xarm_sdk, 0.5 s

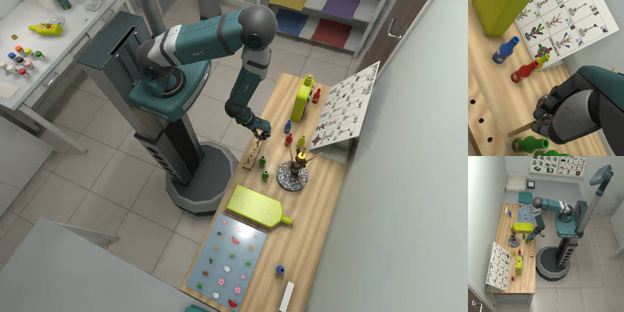R 388 86 170, 0 -14 -99, 91 41 -6, 0, tips 15 39 124, 21 53 125, 4 54 125. Base. Camera 550 -421 1163, -21 35 -91, 91 41 -6
arm.set_servo_cartesian([388.1, 86.3, 169.9, -176.8, 7.5, 114.6])
arm.set_gripper_position(0)
arm.move_thumb(15.2, 39.0, 123.7)
arm.move_index(21.3, 53.4, 124.7)
arm.move_middle(4.4, 53.7, 125.2)
base.move(0.0, 0.0, 0.0)

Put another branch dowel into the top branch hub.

arm.set_servo_cartesian([442.5, 101.4, 243.7, -162.9, 20.1, 150.6])
arm.set_gripper_position(3)
arm.move_thumb(15.1, 41.1, 123.0)
arm.move_index(21.1, 52.2, 124.1)
arm.move_middle(4.5, 52.6, 124.7)
